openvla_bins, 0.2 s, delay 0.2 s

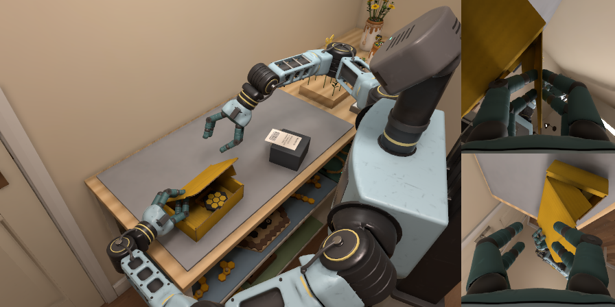R -40 -38 952, -59 75 31, 77 63 -6, 45, tips 19 -31 131, 19 31 132, -19 31 131, -19 -31 131. L -142 123 922, 50 -53 69, -57 -80 -20, 0, tips 18 9 128, 19 -6 127, -19 -7 128, -19 9 128. Base. Camera 846, 0 -73 -69

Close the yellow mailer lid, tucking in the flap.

106 142 106 145 162 117 104 128 128 128 128 128 128 128 128 128 128 128 128 128 128 128 128 128 128 0 128 129 129 128 128 127 128 128 128 128 128 128 128 128 128
